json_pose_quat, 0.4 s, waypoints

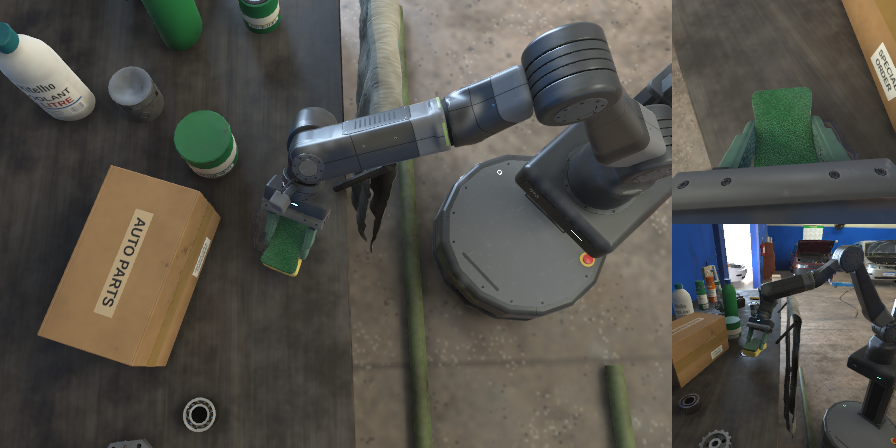R 680 -296 57, 58 30 -75, 46 -89 -1, 58. Camera 748 -73 1027, -16 -19 -97, -75 66 -1
{"arm": {"position": [0.680, -0.296, 0.057], "rotation": [0.085, -0.910, -0.218, -0.341], "gripper": 0.058}}

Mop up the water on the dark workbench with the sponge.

{"arm": {"position": [0.676, -0.303, 0.049], "rotation": [0.077, -0.913, -0.212, -0.340], "gripper": 0.057}}
